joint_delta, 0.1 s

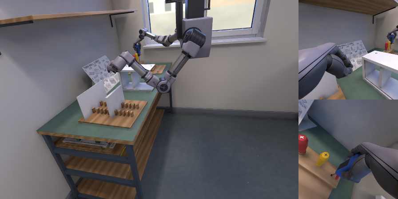R joints 39 61 65 54 -77 -14, 508 -733 1033, 0 -5 -100, 99 -17 1, 36, tips 15 22 124, 23 73 125, 5 72 125, -13 71 121, -32 67 109. L joints 34 6 106 62 -88 -1, 584 98 1057, -3 -66 -75, -76 50 -42, 0, tips 14 -39 123, 20 -48 125, 5 -50 124, -11 -51 122, -37 -88 109. Torso joints 417. Base. Camera 272 1283 1417, 8 -88 -47, -99 -3 -11

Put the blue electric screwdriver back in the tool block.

R474498497507527499485t504539485i499481495m500487496r500494498l500500500 L501499499499500500500t501496499i500497500m500501500r500500500l500500500 B500500500
